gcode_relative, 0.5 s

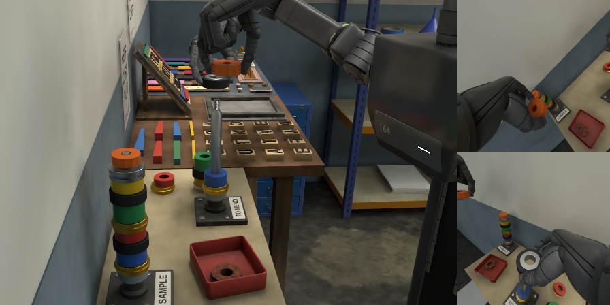R 485 -106 1116, 0 58 -81, 100 0 0, 29, tips 13 10 104, 13 66 105, 6 37 53, -8 35 47, -18 35 43. L 549 119 1194, 0 0 -100, -93 36 0, 20, tips 13 -16 104, 12 -61 105, 5 -37 53, -8 -36 47, -18 -35 42. Base. Camera 782 724 1346, -34 -86 -39, -93 36 3

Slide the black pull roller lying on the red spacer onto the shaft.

T1 G91 G1 X0.2 Y6.9 Z-1.3 A0.0 B0.0 C0.0 S13.3
T2 G91 G1 X-0.1 Y-0.1 Z0.0 A0.0 B0.0 C0.0 S4.9
